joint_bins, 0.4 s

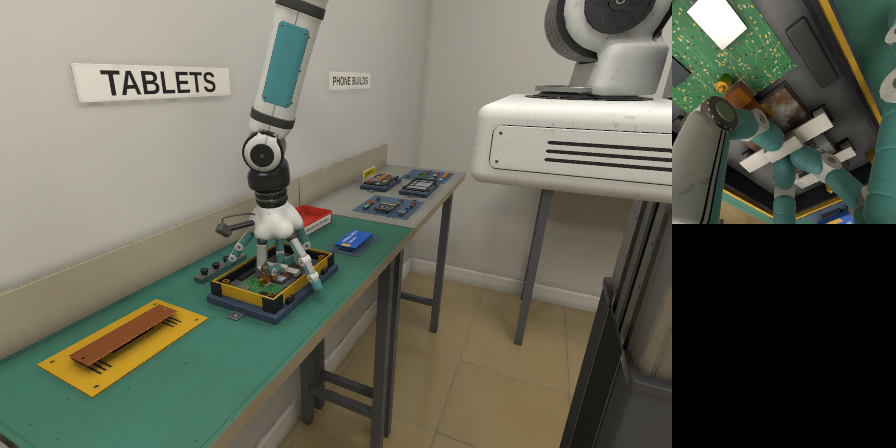R joints -9 55 106 -21 21 119, 535 44 33, 0 -13 -99, 0 -99 13, 11, tips 0 -14 132, 105 -34 136, 8 11 132, -7 11 132, -105 -34 135. Torso joints 866. Base. Camera 105 640 401, 43 -83 -35, -89 -46 1

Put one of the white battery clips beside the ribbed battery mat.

136 122 133 162 123 87 0 128 131 126 127 128 129 127 127 128 129 127 127 130 129 129 128 128 128 128
